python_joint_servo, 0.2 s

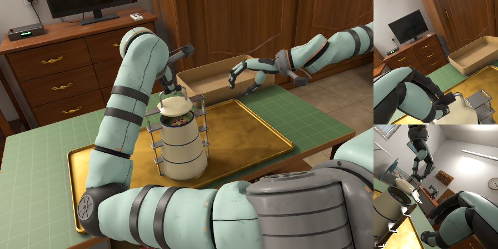R joints 86 64 -69 125 39 -42 86, 516 -20 228, 35 46 -82, 63 53 57, 24, tips 13 21 105, 18 57 105, 3 58 105. L joints 63 49 -14 109 92 -106 84, 569 153 269, 7 -38 -92, -99 8 -11, 12, tips 13 -25 104, 17 -49 105, 3 -50 105. Torso joints 182. Camera -50 408 600, 75 -35 -56, -48 -87 -11
right.servo_j([1.503, 1.121, -1.212, 2.185, 0.674, -0.741, 1.504])
right.gripper.move(0.024)
right.move_thumb(0.013, 0.021, 0.105)
right.move_index(0.018, 0.057, 0.105)
right.move_middle(0.003, 0.058, 0.105)
left.servo_j([1.105, 0.855, -0.248, 1.908, 1.610, -1.853, 1.466])
left.gripper.move(0.012)
left.move_thumb(0.013, -0.025, 0.104)
left.move_index(0.017, -0.049, 0.105)
left.move_middle(0.003, -0.050, 0.105)
torso.move(0.182)

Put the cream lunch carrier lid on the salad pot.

right.move_thumb(0.013, 0.020, 0.105)
left.servo_j([1.079, 0.847, -0.245, 1.919, 1.586, -1.832, 1.456])
left.gripper.move(0.000)
left.move_thumb(0.013, -0.032, 0.102)
left.move_index(0.017, -0.044, 0.104)
left.move_middle(0.003, -0.046, 0.104)
